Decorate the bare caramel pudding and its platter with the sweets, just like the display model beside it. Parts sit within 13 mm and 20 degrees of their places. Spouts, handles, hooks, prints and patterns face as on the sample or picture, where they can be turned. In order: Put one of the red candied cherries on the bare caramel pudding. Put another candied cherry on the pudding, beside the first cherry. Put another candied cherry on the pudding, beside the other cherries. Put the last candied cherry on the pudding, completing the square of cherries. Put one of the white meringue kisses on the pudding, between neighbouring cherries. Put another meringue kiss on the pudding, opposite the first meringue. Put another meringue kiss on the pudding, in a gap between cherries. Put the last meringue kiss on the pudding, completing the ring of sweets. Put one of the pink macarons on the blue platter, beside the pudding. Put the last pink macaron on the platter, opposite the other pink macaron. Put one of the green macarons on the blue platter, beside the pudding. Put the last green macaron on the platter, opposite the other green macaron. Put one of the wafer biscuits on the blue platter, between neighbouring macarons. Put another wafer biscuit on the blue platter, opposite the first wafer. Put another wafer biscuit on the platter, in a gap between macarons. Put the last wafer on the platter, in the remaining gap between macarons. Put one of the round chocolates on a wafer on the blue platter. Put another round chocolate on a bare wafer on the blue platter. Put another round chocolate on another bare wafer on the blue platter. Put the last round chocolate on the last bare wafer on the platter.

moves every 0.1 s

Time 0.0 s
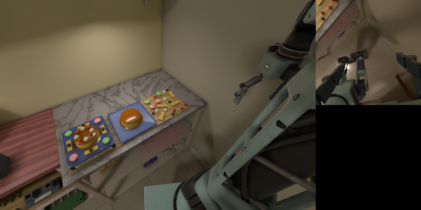C547 R593588336500600501600500509138e539503269

hold
B501499503
B502496512
B504492525
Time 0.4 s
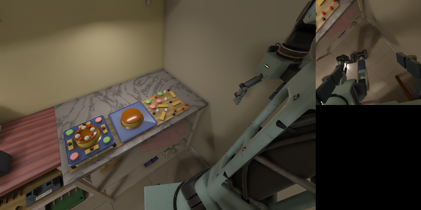C547 R593588336500600501600499509138e539503268

B506488537
B509484548
B511481557
B512479565
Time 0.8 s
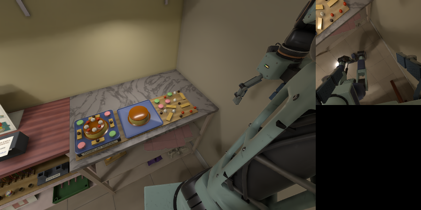C547 R593588336501600501600499509138e538503268

B513477571
B514476575
B514476577
B514476577
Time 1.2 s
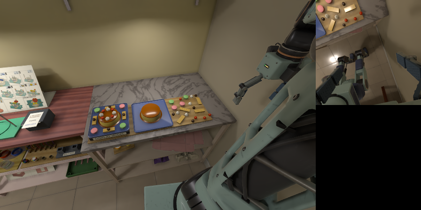C547 R593588336501600500600499510138e538503268

B514476574
B513477571
B512479565
B510482557
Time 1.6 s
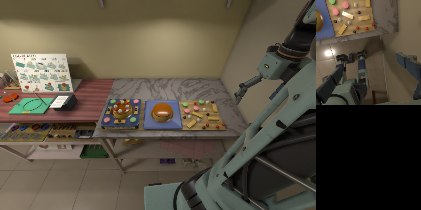C547 R593588336501600500600499510138e538503268

B509485548
B507488537
B504492525
B502496513
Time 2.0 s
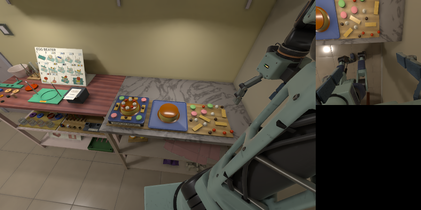C547 R593588336501600500600499510138e538503268

hold
hold
hold
hold
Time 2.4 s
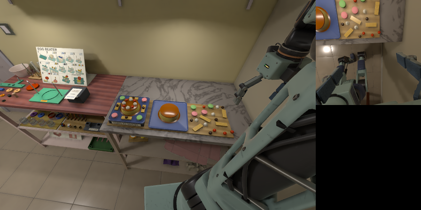C547 R593588336500600501600499509138e539503269

hold
R501507502500501500460
R502515503500502500460
R504525506500502500460
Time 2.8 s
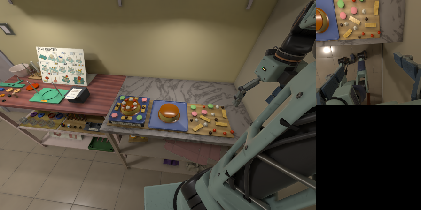C547 R594592337501600501600499508123e540503269

R505534508500502500460
R506542510500503500460
R507548511500503500460
R507550512500503500460
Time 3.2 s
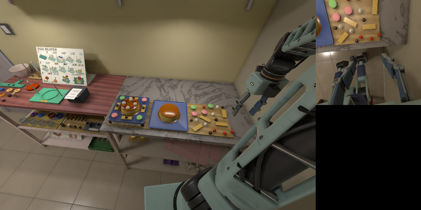C547 R597611342500600500600500504066e549505275

R508551512500503500460
R508551512501503500472
R507551511501503500500
R507550511500503499500e529518522
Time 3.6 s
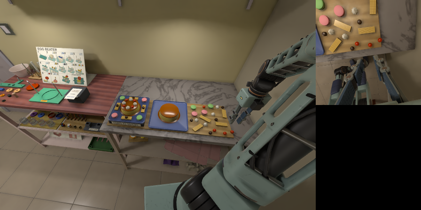C547 R600634347499600500600501499031e562512284

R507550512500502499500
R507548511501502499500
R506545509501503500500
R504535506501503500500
